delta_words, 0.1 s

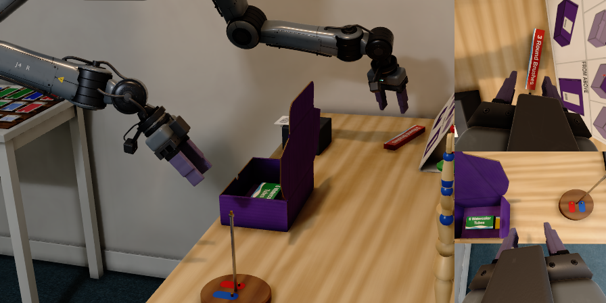R -86 554 1388, 63 77 -13, -21 0 -98, 56. L 431 615 1964, 26 92 30, 76 0 -65, 54. Base. Camera 730, -2 35 94, 100 5 0

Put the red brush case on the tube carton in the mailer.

R right 0 L right 35 down 19 away 18 tipaway 2 cw 1 tipright 2
